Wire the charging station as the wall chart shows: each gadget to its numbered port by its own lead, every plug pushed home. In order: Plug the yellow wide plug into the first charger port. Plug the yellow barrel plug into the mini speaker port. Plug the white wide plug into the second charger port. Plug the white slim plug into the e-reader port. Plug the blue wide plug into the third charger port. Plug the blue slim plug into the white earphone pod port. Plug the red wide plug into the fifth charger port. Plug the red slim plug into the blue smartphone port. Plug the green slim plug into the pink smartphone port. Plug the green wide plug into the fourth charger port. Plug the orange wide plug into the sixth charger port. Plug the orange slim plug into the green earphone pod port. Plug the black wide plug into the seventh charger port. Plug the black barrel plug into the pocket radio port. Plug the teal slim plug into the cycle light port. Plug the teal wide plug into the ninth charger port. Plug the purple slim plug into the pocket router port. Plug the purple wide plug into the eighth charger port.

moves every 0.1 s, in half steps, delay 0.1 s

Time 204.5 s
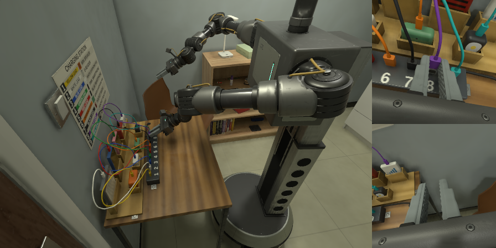C539 R452620510414550487485500599018e546564572 L445664433414550487485500599015e502589392

L499510502e504514495
L500510500e502514492
L500510500e502516492
L500510500e502514492
L501514498e504512495
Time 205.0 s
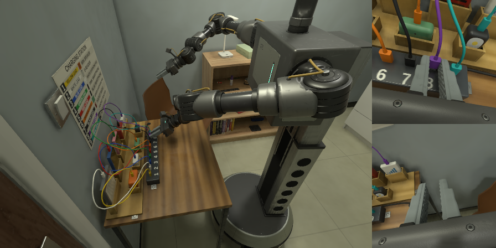C539 R452620510414550487485500599018e546564572 L445667434414550487485500599015e502593391

L500516500e504514495
L500520500e504516495
L500522500e504516493
L498524499e504514493
L498502499500500500500
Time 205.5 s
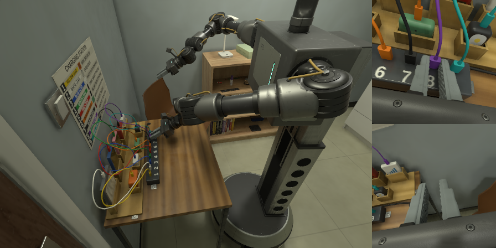C539 R452620510414550487485500599018e546564572 L445669434413548487485500599015e503596389

L498502499501500496500
hold
hold
hold
hold
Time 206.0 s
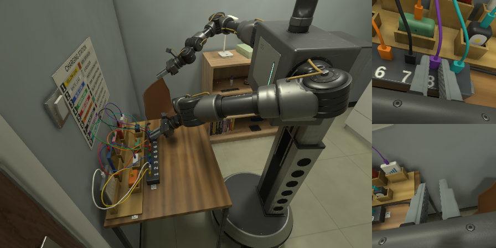C539 R452620510414550487485500599018e546564572 L445669433414549487485500599015e503597388

L500502500500500500510
L500502500501500498507
hold
hold
hold
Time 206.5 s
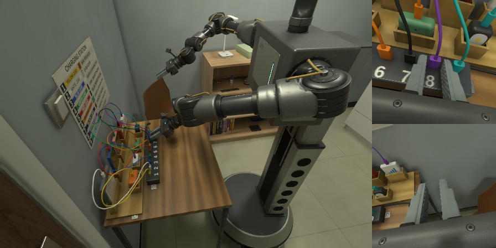C539 R452620510414550487485500599018e546564572 L445669434415550487485500599022e503597388

L506496500501506496500
L514490502501516490500e480470476
L524480503500526484500
L532474505500534479500
L538470504499536475500
